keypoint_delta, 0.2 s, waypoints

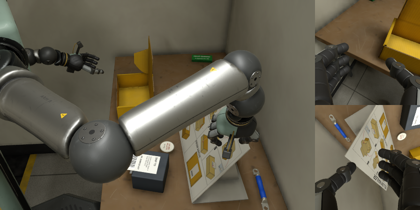R 185 615 570, 8 91 40, -95 -5 30, 40, tips 0 -30 145, 23 28 146, 0 28 146, -23 27 146. L -298 823 1218, 77 52 38, 45 -1 -89, 65, tips 0 42 145, 23 -41 147, 0 -40 146, -23 -41 146. Base. Camera 942, -1 66 75, 100 2 0

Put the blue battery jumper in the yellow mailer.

R501497485522497488509517466t500500500i500500500m500499500r500500500 L500500500502500497498500505t500501500i500500500m500500500r500500500 B500500500
